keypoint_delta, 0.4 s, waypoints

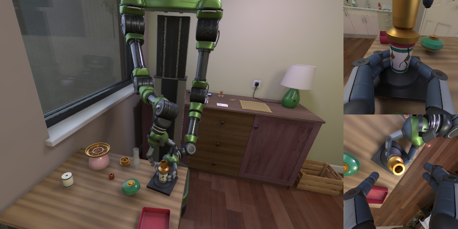R -7 498 630, 25 96 13, 84 -28 46, 96, tips 0 -57 145, 12 56 147, -12 56 147. L -4 619 635, -32 15 -94, -95 1 32, 33, tips 0 24 144, 12 -26 146, -12 -26 146. Base. Camera 1420, 2 41 91, 100 -6 0

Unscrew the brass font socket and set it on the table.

R499502498497501498504498503t500499500i500500500m500500500 L501506501514505496486505506t500477491i500521494m500521493 B500500500
